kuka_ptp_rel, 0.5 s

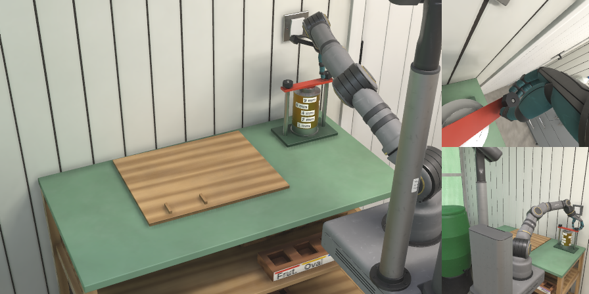R joints -22 54 -56 51 14 66 51, 636 -109 196, 0 0 -100, 44 -90 0, 29, tips 13 17 105, 19 59 105, 3 59 105. Torso joints 574. Base. Camera -918 964 1096, 77 -36 -53, -42 -91 -1

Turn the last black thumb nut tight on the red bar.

PTP_REL {A1 25.89, A2 -13.34, A3 33.70, A4 7.98, A5 17.70, A6 -11.07, A7 -75.38}
GRIP(41.2)
SET_thumb({thumb_x 0.0, thumb_y -4.3, thumb_z -0.1})
SET_index({index_x -1.0, index_y 6.0, index_z 0.0})
SET_middle({middle_x 0.0, middle_y 5.2, middle_z 0.0})
